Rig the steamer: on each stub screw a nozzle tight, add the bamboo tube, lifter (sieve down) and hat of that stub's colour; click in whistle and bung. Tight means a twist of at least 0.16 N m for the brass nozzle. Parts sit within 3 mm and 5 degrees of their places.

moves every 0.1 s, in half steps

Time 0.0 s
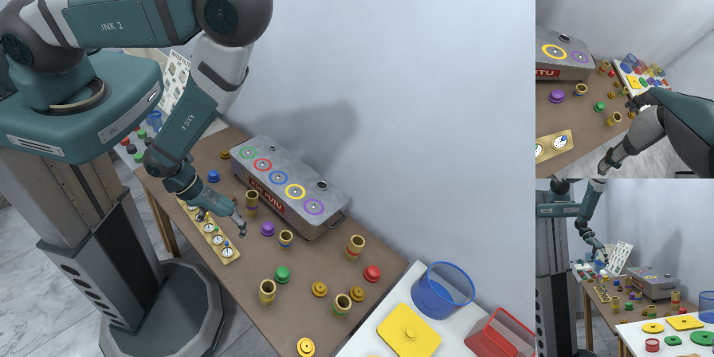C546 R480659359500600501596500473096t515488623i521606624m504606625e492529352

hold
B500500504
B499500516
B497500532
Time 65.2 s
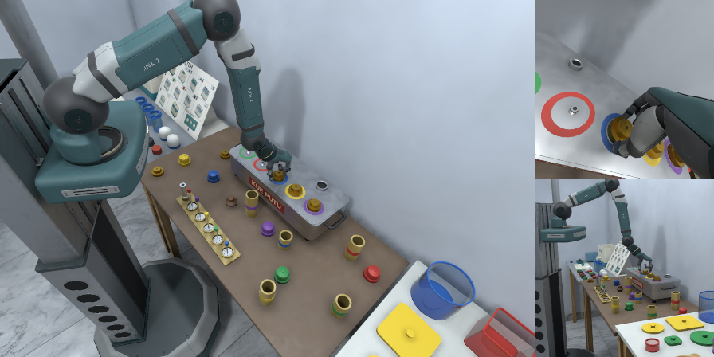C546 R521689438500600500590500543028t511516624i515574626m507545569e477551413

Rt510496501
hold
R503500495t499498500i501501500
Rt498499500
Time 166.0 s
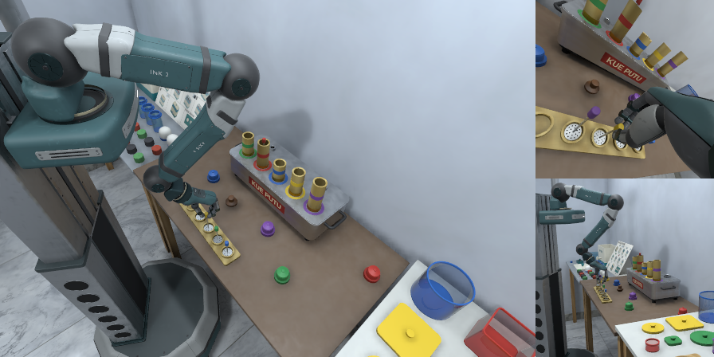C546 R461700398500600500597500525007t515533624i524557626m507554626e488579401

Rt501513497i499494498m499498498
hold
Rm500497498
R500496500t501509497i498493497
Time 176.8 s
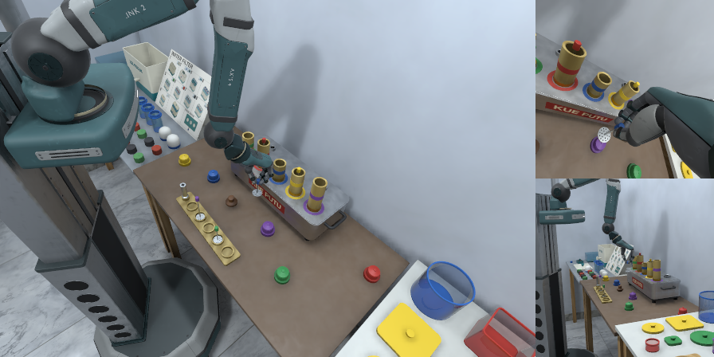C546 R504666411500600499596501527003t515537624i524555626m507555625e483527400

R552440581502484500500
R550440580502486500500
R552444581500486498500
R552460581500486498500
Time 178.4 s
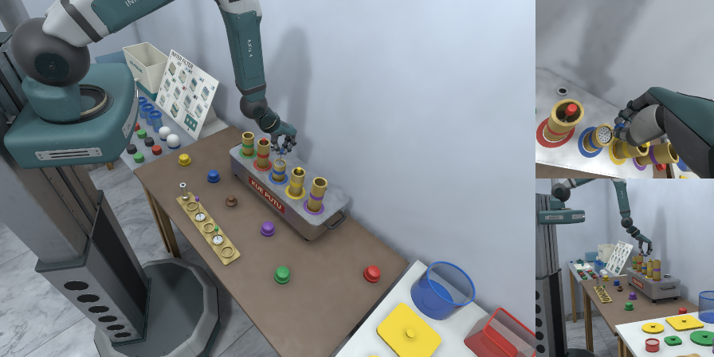C546 R521660437500600500591500542003t515537624i524555626m507555625e477522412

R498560500
R498552500
R498532500
R498514500
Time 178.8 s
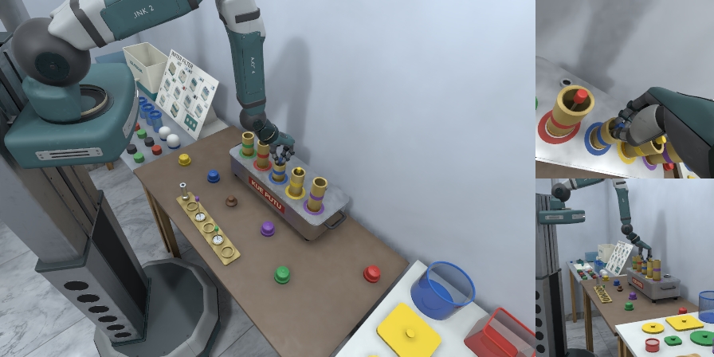C546 R521670437500600500591500542003t515537624i524555625m506555625e480531414

hold
R500504500
hold
Rt500510497i499494498m500496499
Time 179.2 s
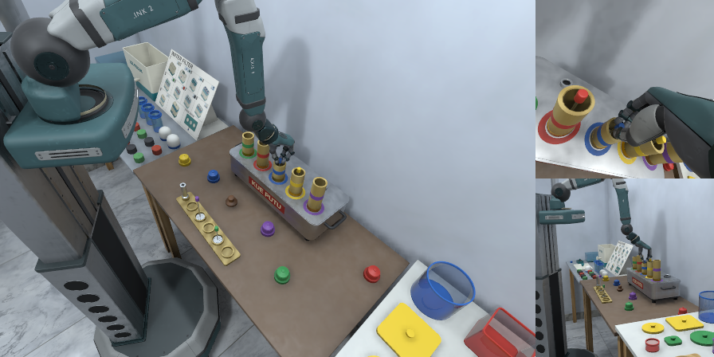C546 R521670437500600500591500542003t515537624i524555625m506555625e480532414

Rt500504499i500498499m500499499
R500502500t500499500i500501500m500501500
R500500500t500497500i500504500m500503500
R500496500t500495500i500505500m500505500
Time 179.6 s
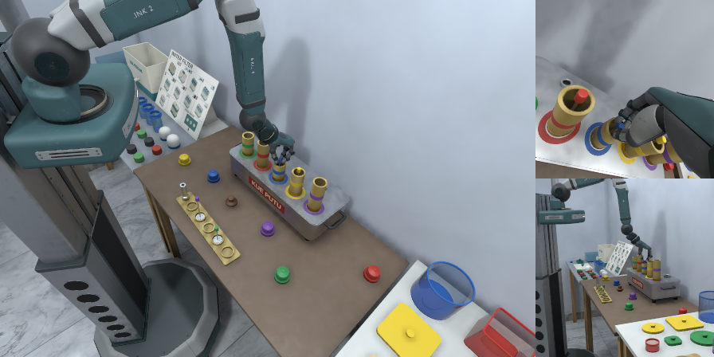C546 R521670437500600500591500542008t515534624i525558625m507557625e480532414

R500482500t500492500i500510500m500511500
R498468498t500494500i499508500m500508500
R486454487t500497500i499504500
R471452471500502500500
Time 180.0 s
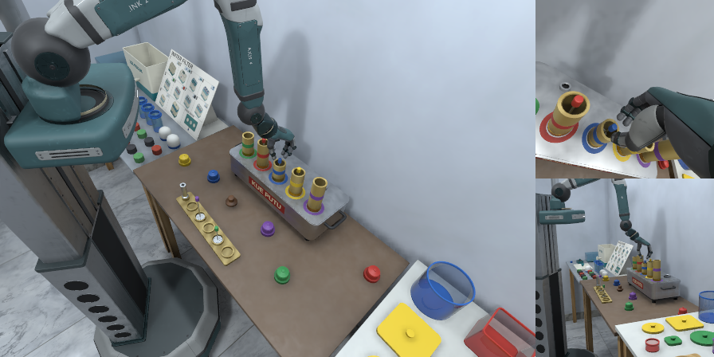C546 R519663435500600500591500541023t515528624i524566625m507565625e478526413

R453480451500506500500
R440514438500508500500
R435536433500508502500
R435546433500510502500
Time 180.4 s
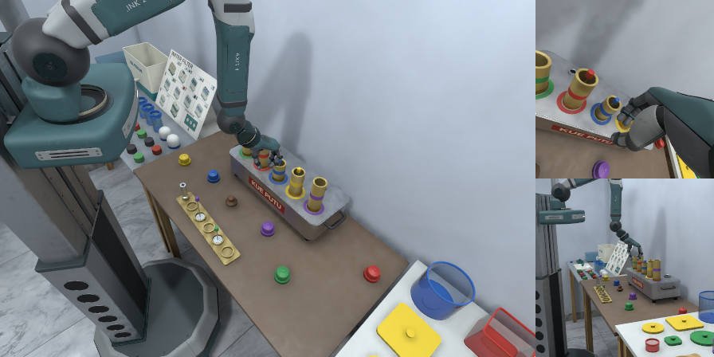C546 R508665424500600500593500537022t515528624i524565625m507566625e479524409

R437548433500510500500
R436548435500512500500
R437548433500512500500
R437548433500514500500
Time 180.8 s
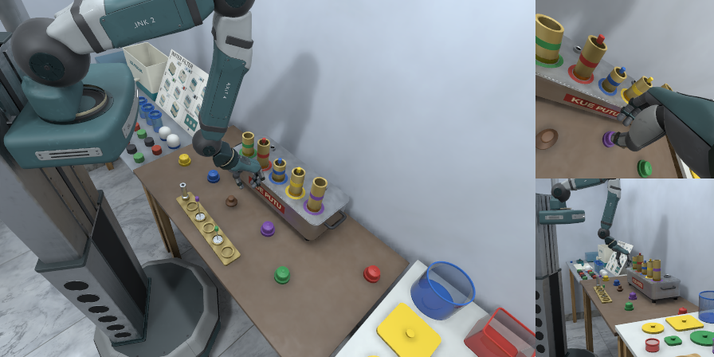C546 R493676409500600500596500528022t515528624i524565625m507566625e486536404

R438548436500514500500
R438546436500516502500
R440544438500516502500
R443544441500518500500
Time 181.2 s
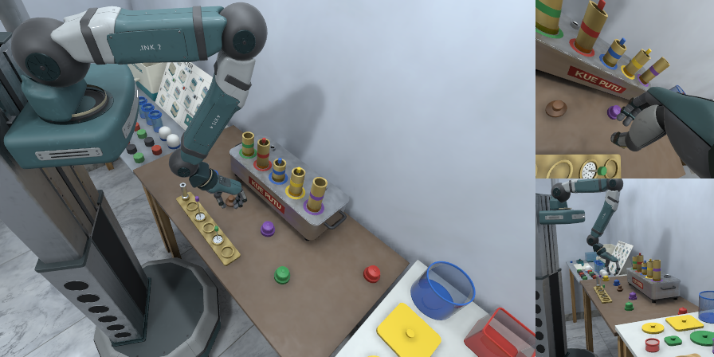C546 R479686396500600500599500516022t515528624i524565625m507566625e491553395

R449546444500518500500
R453546451498518500500
R467540464498512500500
R480530477500508500500
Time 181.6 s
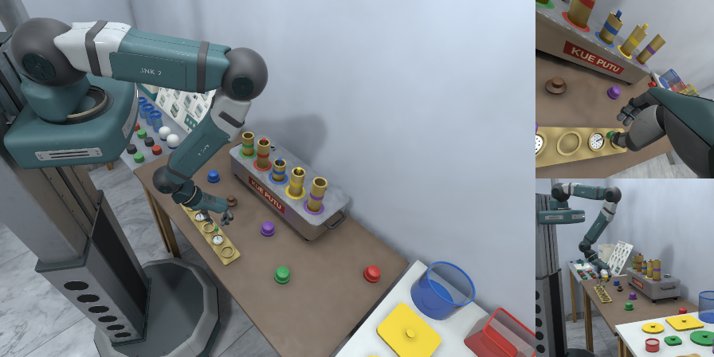C546 R471695387500600500600500505022t515528624i524565625m507566625e492569385

R492516490500504500500
hold
hold
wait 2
R500516500t500506500i500495500m500496500
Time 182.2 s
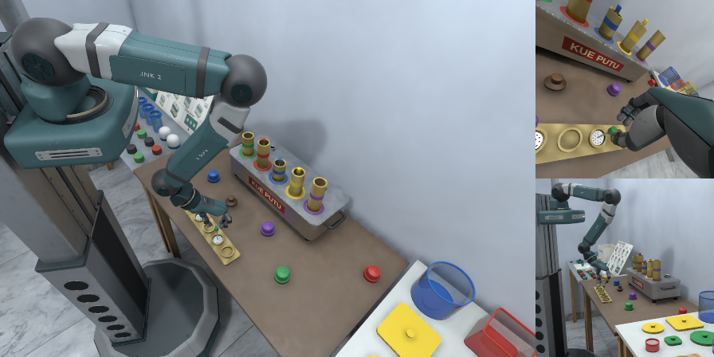C546 R470696386500600500600500504022t515528624i524565625m507566625e492571383

R500532500
R500530500i500495500m500495500
R500520500t500505500i500495500m500495500
R500510500t500505500i500495500m500495500
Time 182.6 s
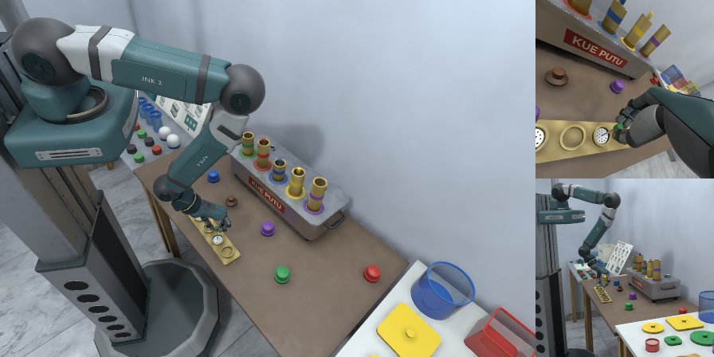C546 R470702386500600500600500504012t515533625i524560626m507561625e491576383

Rt500505500i500494500m500495500
Rt500500499i500499499m500495500
Rt500502499i500498499m500499500
Rt501508498i499496499m500499499
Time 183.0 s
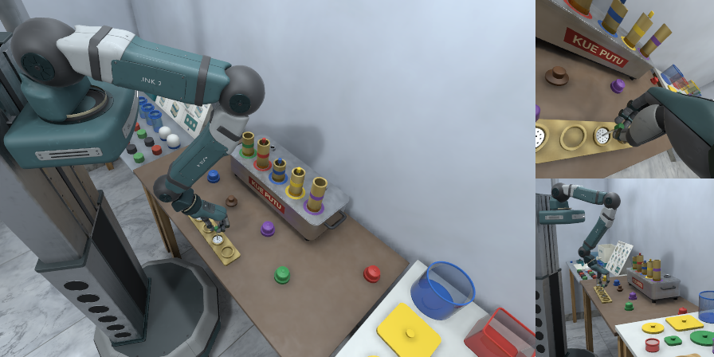C546 R470702386500600500600500504007t515535625i524557625m507556626e491577383

Rt501513496i499494498m499498498
Rt501512497m499497498
Rt501510497m500496498
R500498500i498494498
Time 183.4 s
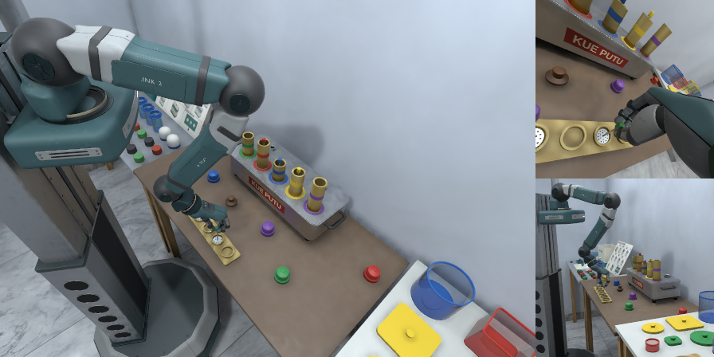C546 R470702386500600500600500504004t515538624i525557626m506556625e491577383

R500484500i498493498
R502466502
R504448511500494500500
R507436524500488500500
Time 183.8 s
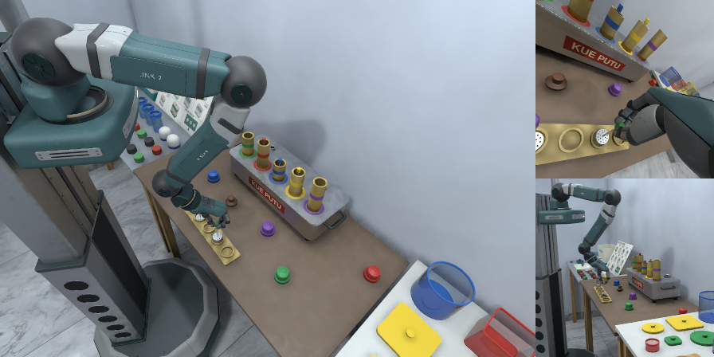C546 R470696387500600500600500505004t515538624i525557626m507556625e492570385

R511438543500482500500
R515446556500476500500
R516450567500474500500
R517452573500474500500
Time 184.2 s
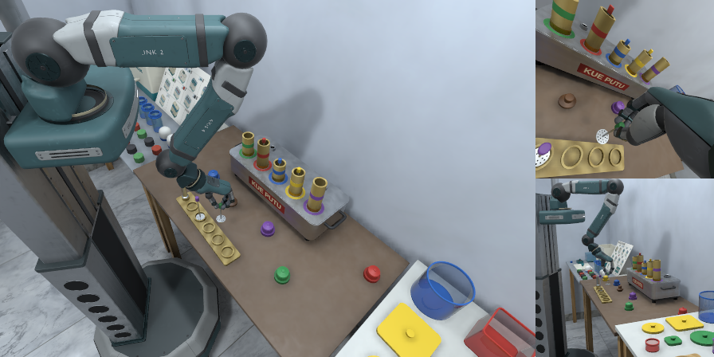C546 R474683398500600500598500521004t515538624i525557626m507556625e491555398

R519454576500474500500t502509497
R518454579500474500500
R519452584500474500500
R520450586500476500500
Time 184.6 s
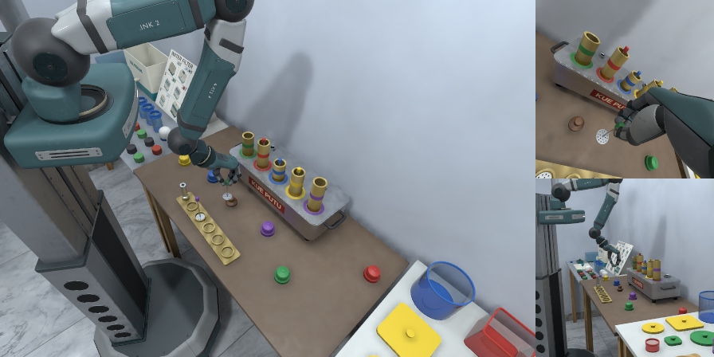C546 R477675412500600500593500538004t515538624i525557626m507556625e483539413

R522448587502478500500
R522446589502478500500
R522446591500480500500
R521446592500480500500
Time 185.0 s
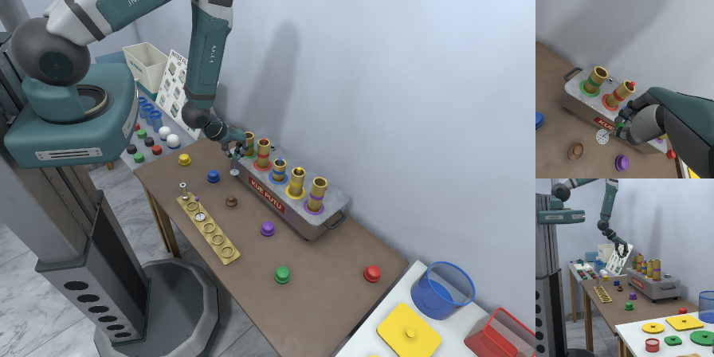C546 R482663431500600500585500553004t515538624i525557626m507556625e471522421

R522444591500482500500
R522446591500484500500
R522446591502486500500
R522450591502486500500
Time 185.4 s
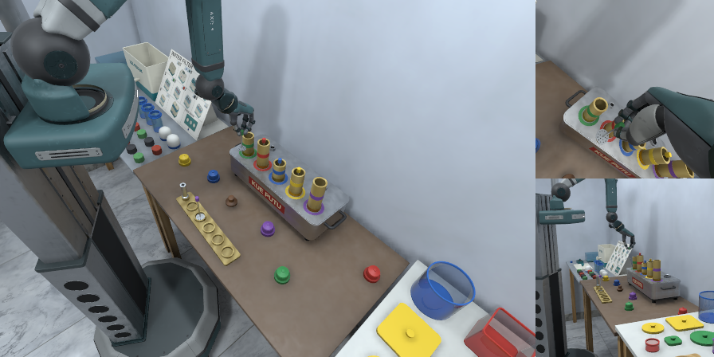C546 R488650452500600500576500565004t515538624i525557626m507556625e460510424

R522468589500488500500
R519490582500490500500
R513512556500494500500
R505526526
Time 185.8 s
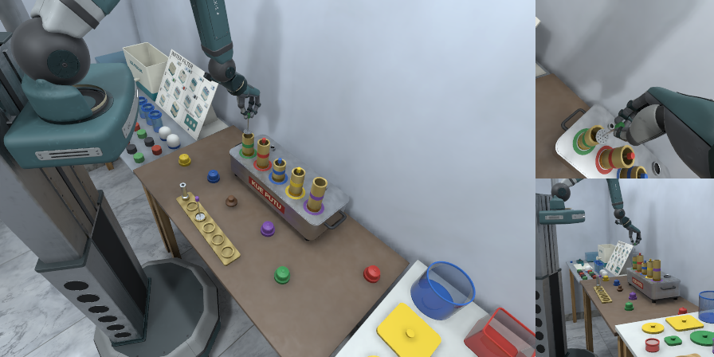C546 R492647469500600499571501570004t515538624i525557626m507556625e457510428

R498520508
R498508502
R498500500500500498500
hold
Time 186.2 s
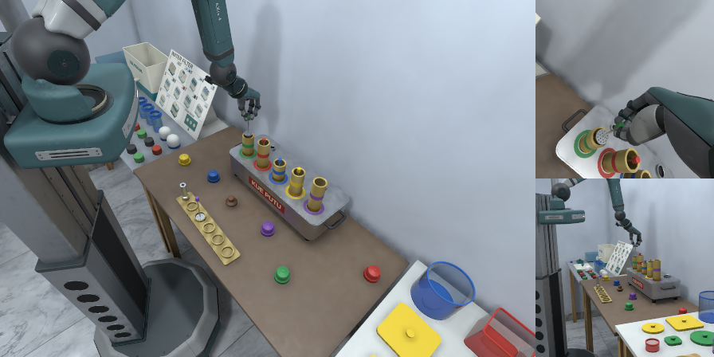C546 R492650470500600500571500570004t515538624i525557626m507556625e457513430

R500502500500500500500
R502506502
R501510504
R500518502
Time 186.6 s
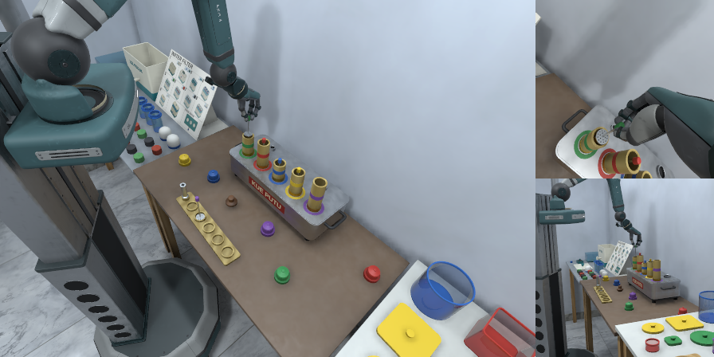C546 R492651470500600500571500570004t515538624i525557626m507556625e458514430

R500526500
R500536498
R498546498
R498550498
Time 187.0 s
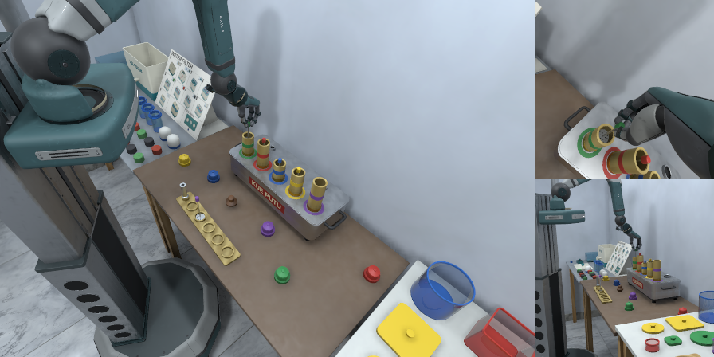C546 R492659470500600500571500570004t515538624i525557626m507556625e461520433

R498548498t503509497i498492497
R499540496
R498528498
R498514498
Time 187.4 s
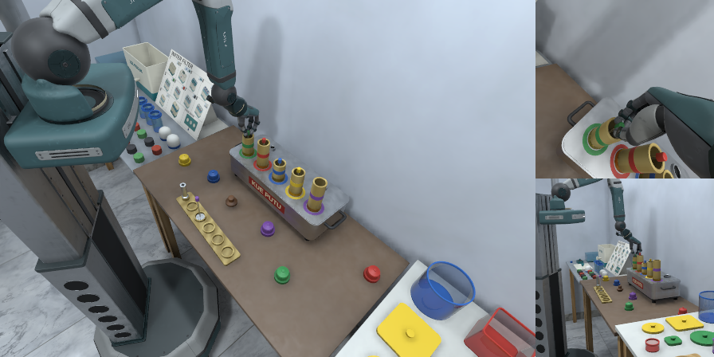C546 R492668470500600500571500570004t515537624i525556626m507556625e463528436

hold
Rt502511497
Rt502513496i497492497m499496499
Rt502510497i498493498m499497499
R500502500t501503499i499498499m500499499
Rt500499500i501501500m501501500
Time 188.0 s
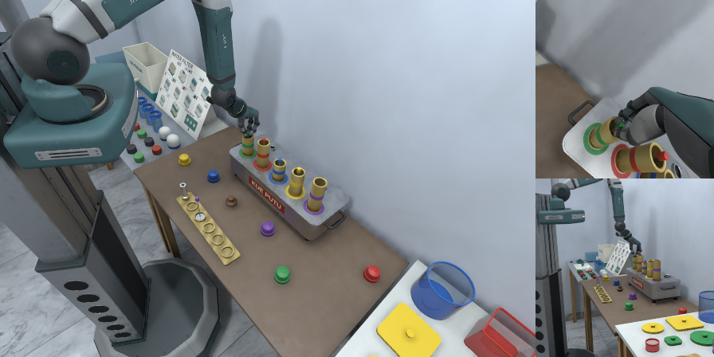C546 R492668469500600500571500570004t515537624i524556626m506555624e463528436

R500500500t500497500i500503500m501504500
R500496500t501495500i500505500m500506500
R500482500t501492500i500509500m500510501
R499466496t500494500i500507500m500507501
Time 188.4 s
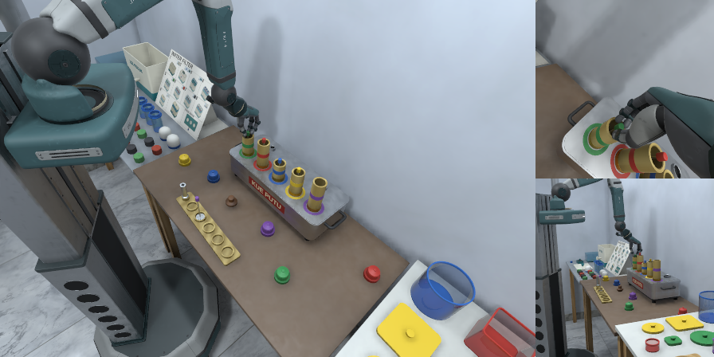C546 R492667470500600500571500570012t515533624i524560626m507560624e463527435

R490452481i499504500
R477448464500502500500
R461474443500504500500
R450508426498504502500
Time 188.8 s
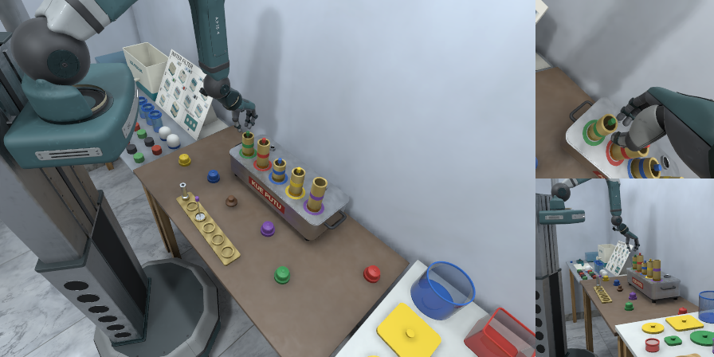C546 R488658464500600500572500570022t515528624i524566626m507566625e460518431

R448532419498506502500
R448540419498506502500
R447542421497506503500
R447542421497508503500
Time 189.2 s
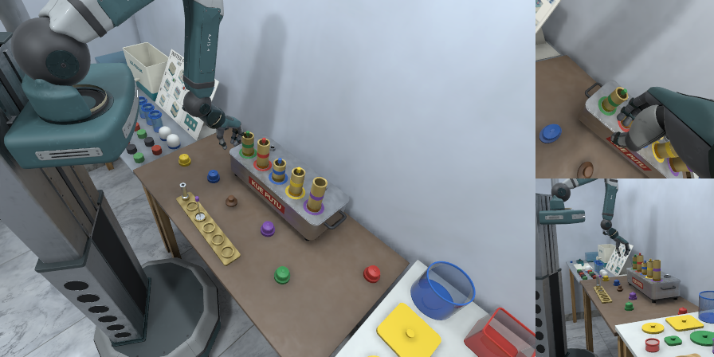C546 R475665445499600498575502566022t515528624i524566626m507566625e465524431

R449542422500510502500
R451540422498510502500
R453538424498510502500
R454536429498510502500
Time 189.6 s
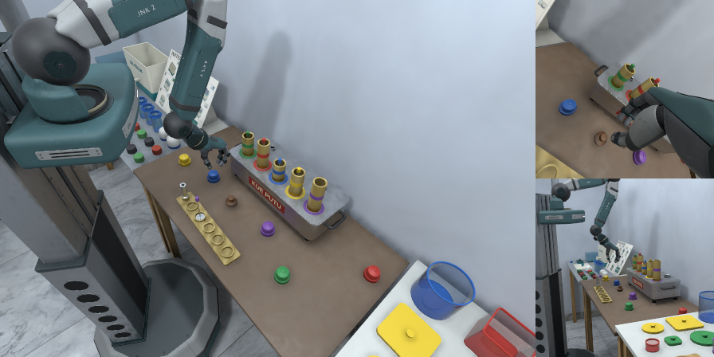C546 R464674429497600498579504561022t515528624i524566626m507566625e473539430

R457536434498510502500
R460536438498512502500
R463536443500512502500
R468536448500512502500
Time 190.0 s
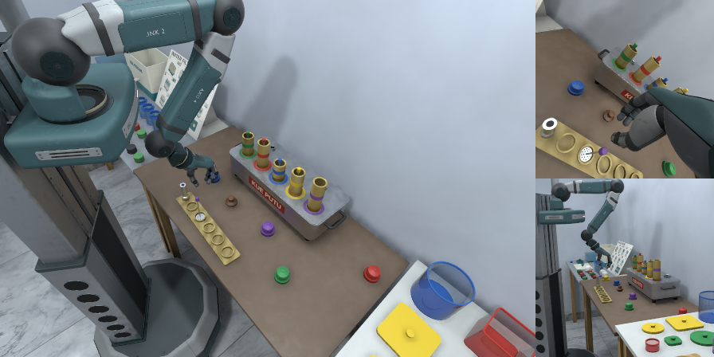C546 R455681416495600497584505554022t515528624i524566626m507566625e479556426

R477534462498510502500
R485528476500506500500
R492516488
hold
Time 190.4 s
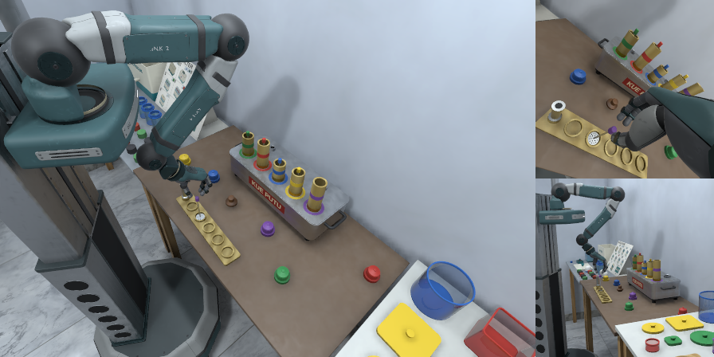C546 R452687410495600497587506549022t515528624i524566626m507566625e482566423

hold
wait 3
R500500498
hold
hold
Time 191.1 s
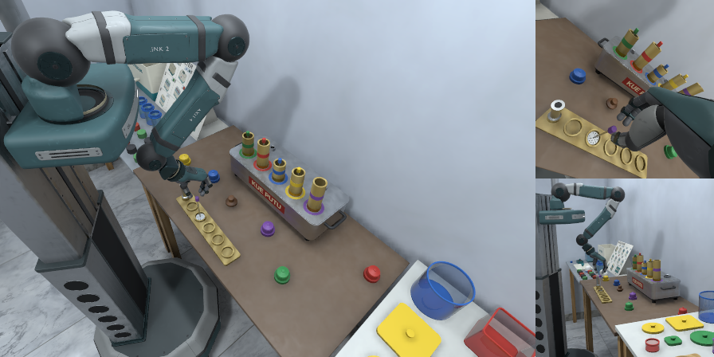C546 R452687410495600497587506549022t515528624i524566626m507566625e482566422

hold
R500518500500500502500t500505500i500494500m500495500
R500532500
R500530500500500500500t500505500i500494500m500495500
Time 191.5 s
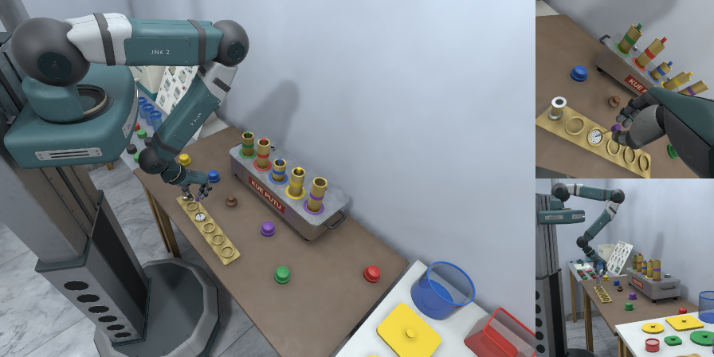C546 R452691410495600497587506549016t515531624i524562626m507562625e482569422

R500520500t500505500i500494500m500495500
R500510500t500504500i500494500m500495500
Rt500504500i500494500m500495500
Rt500499500i500499499m500494500
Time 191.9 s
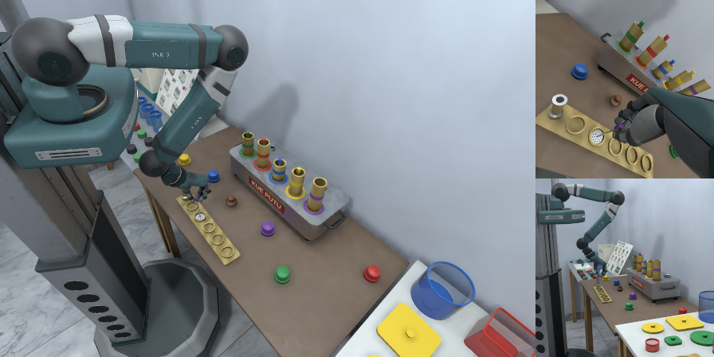C546 R452693410495600497587506549007t515534625i524556626m507556626e481572422

Rt500502499i500497499m500499499
Rt501508497i499495498m499498498
Rt501513496i499494498m499498498
Rm499496498
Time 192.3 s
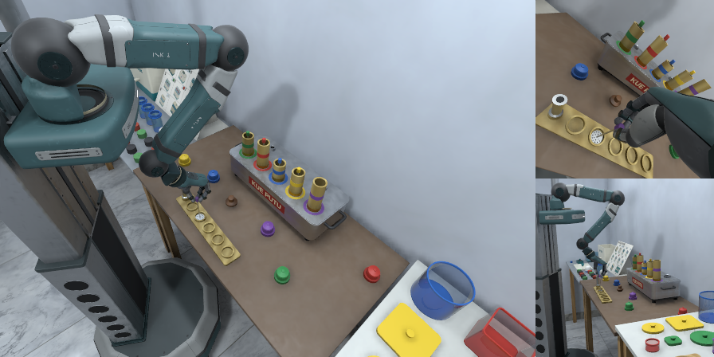C546 R452693410495600497587506549004t515536624i524555626m506555625e481572422

Ri498494498
R500498500
R500482500i498494498
R502464498
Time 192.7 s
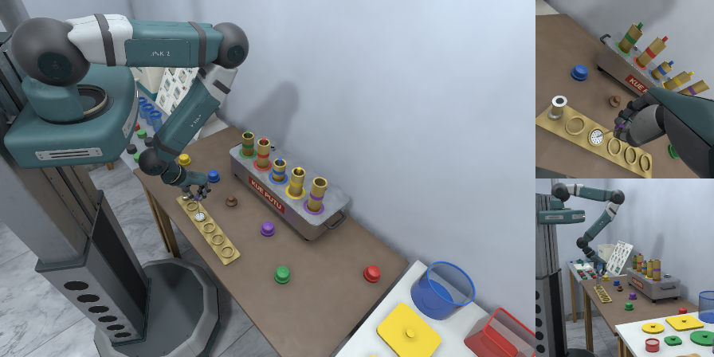C546 R452691410495600497587506549004t515536624i524555626m506555625e481570422

R513450499500504500500
R525442499500506500500
R539442498500510500500
R552446497500514500500
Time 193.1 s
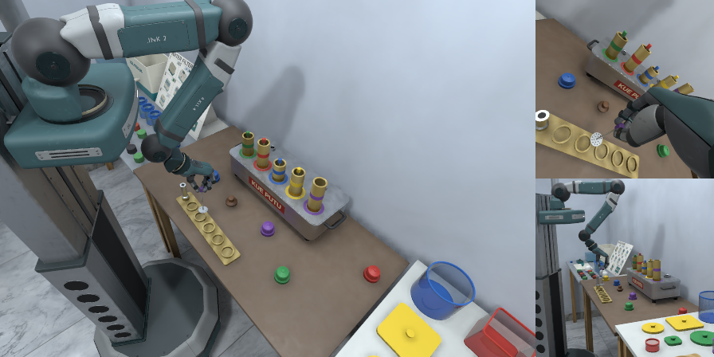C546 R458679409495600497590506544004t515536624i524555626m506555625e484556419

R564450495500514500500
R571452495500514500500
R577452494500514500500
R581452495500514500500
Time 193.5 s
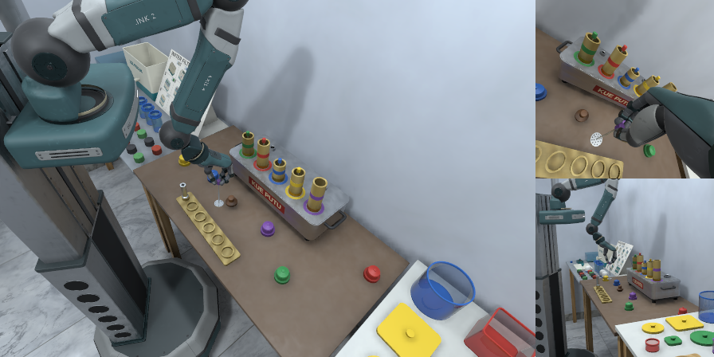C546 R474669409494600498594506534004t515536624i524555626m506555625e484535409

R585450494500512500500
R590446493500512500500
R596442492500510500500
R596442492500510500500
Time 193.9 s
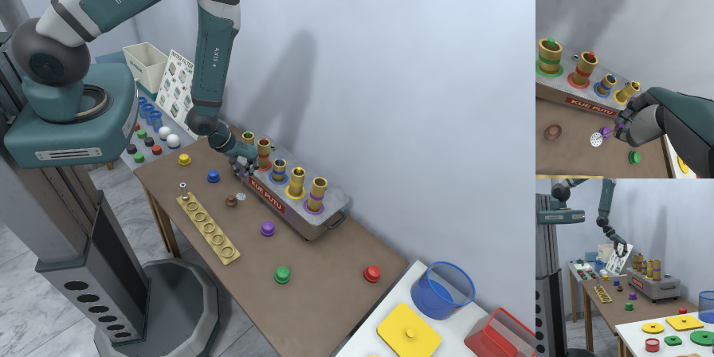C546 R493657407494600498596506526004t515536624i524555626m506555625e478517400

R598442492500510500500
R598442492500508498500
R597442494498506498500
R595442494500506500500
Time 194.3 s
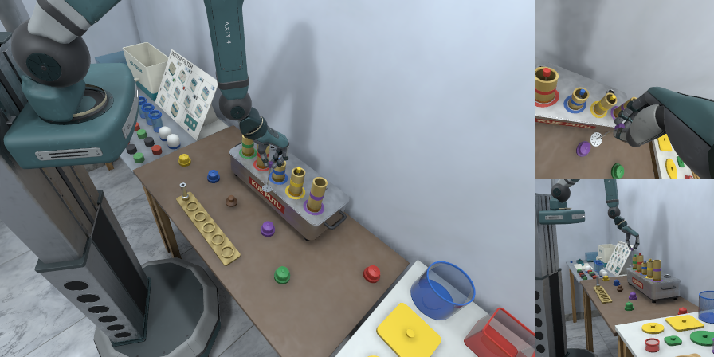C546 R514645406494600498598506521004t515536624i524555626m506555625e471505394

R597440494500506500500
R598442492500506500500
R598444492500506500500
R597446494500506498500
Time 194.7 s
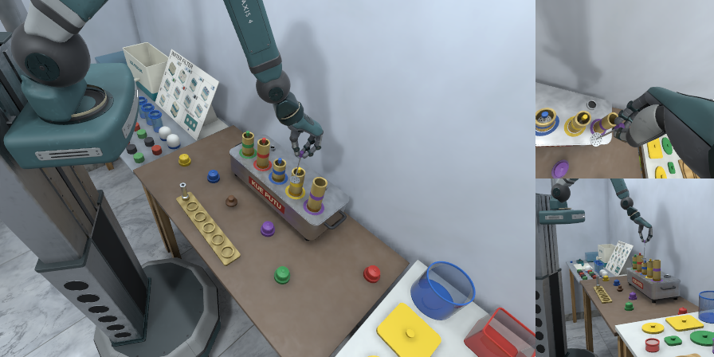C546 R532634405493600499598507517004t515536624i524555626m506555625e468501390

R595460494
R590480493500504498500i498493498
R560508495
R529528498t502510497i498492497
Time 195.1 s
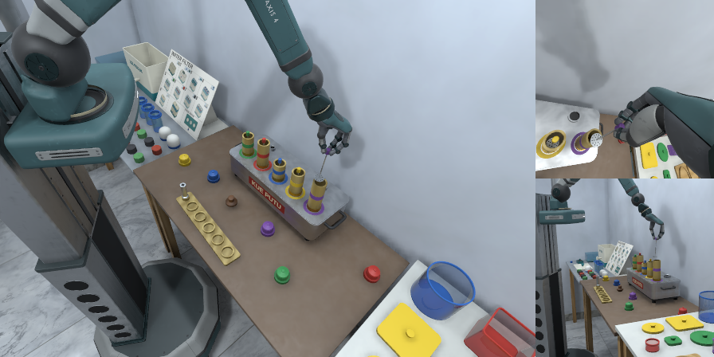C546 R550630404494600499599506514004t515536624i524555626m506555625e471505389

R508524500t502511497m500495498
R500508498500500500500
R498500498
Rt502512496i498492497
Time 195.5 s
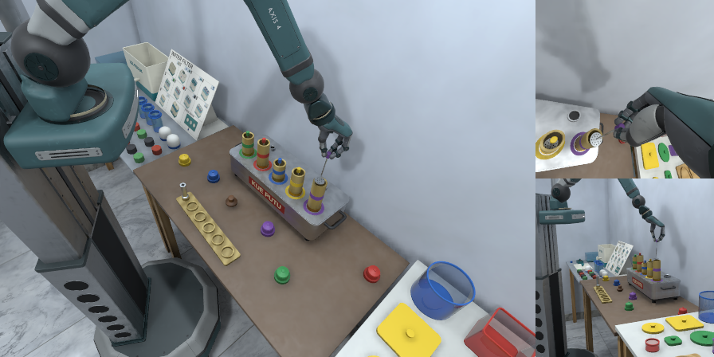C546 R551632404494600499599506514004t515536624i524555626m506555625e474508389

R500500500
R505502505
R509502508
R507506506
